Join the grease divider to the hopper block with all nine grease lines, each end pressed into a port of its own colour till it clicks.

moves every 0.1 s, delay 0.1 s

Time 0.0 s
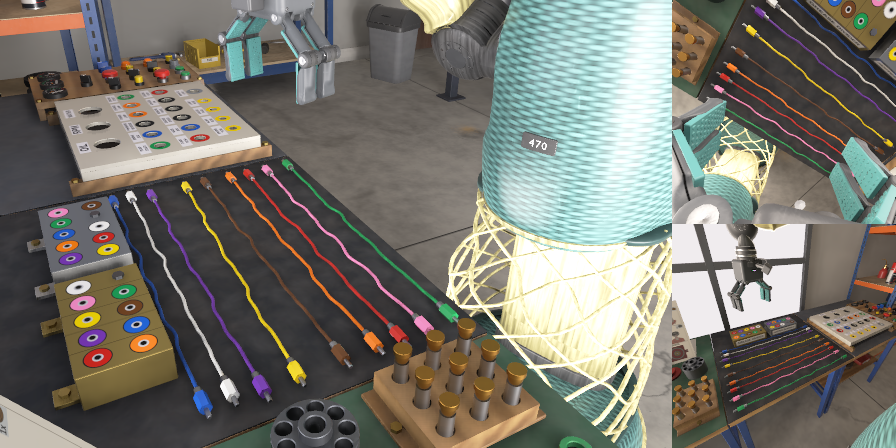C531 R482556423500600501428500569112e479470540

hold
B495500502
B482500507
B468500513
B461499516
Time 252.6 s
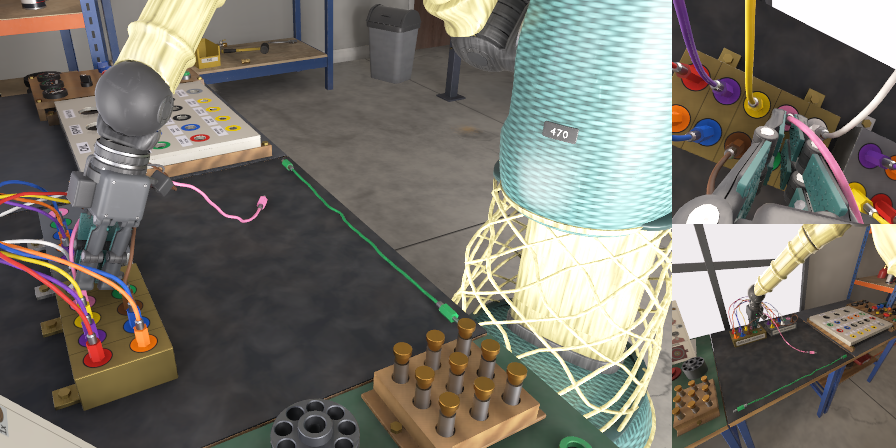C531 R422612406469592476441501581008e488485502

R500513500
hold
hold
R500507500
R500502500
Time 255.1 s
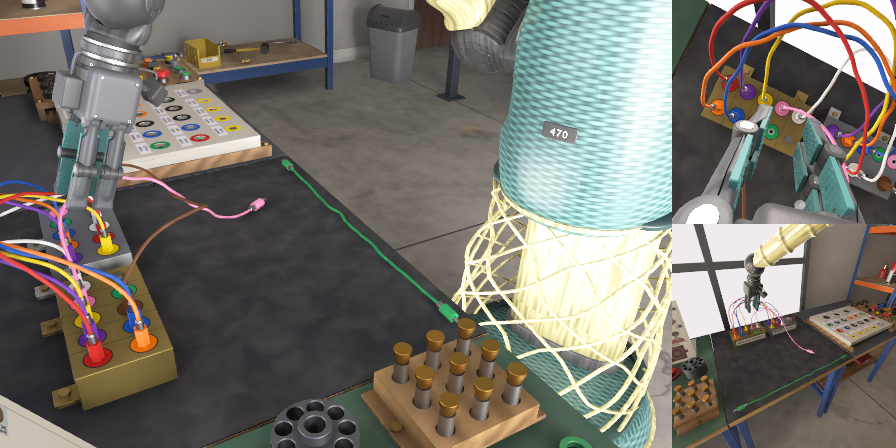C531 R425576409472593477439501579035e493472521

R509467523507490493500
R510482528509490491500
R511495530511490489500e486509520
R513499531513491489500e487509515
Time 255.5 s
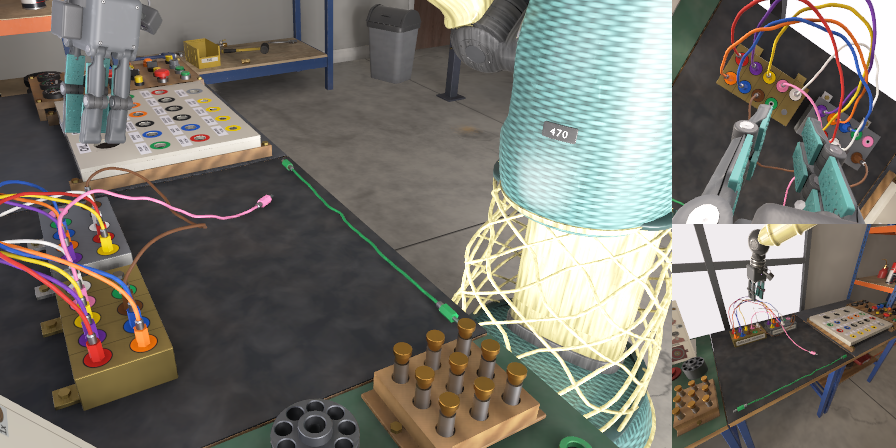C531 R428564418482597482429500571035e491471530

R515501534513492489500e491506511
R517501535513492489500e495503510
R518501537514491489500e497502508
R518502537515491490500e498501507
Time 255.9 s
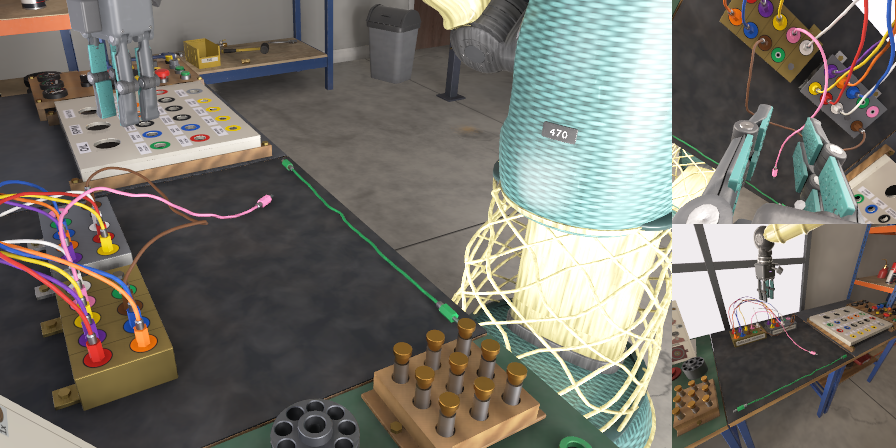C531 R434563432499600499421500561035e487474537

R519503537515492491500e499500506
R520503537515492491500
R520505537515492491500
R520508537516492492500
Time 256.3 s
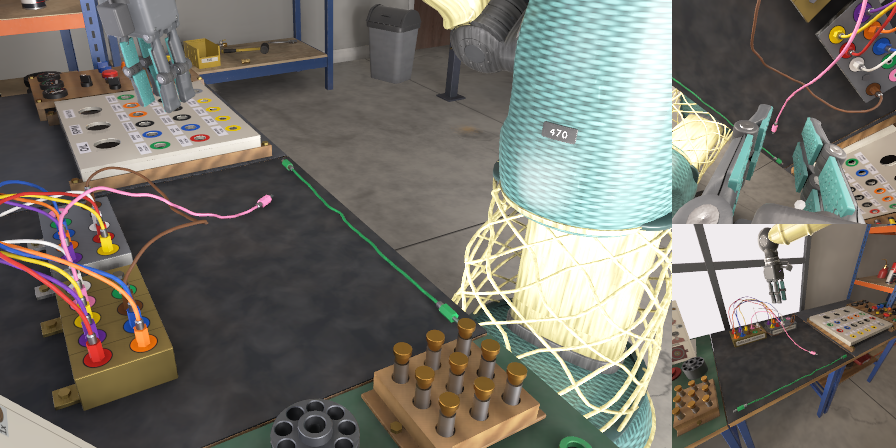C531 R443564450513597522413500549035e487473541

R521513537516492493500e501500500
R521517536516492493500e499502499
R520523534515492493500e497503495
R519529531516492494500e497504490
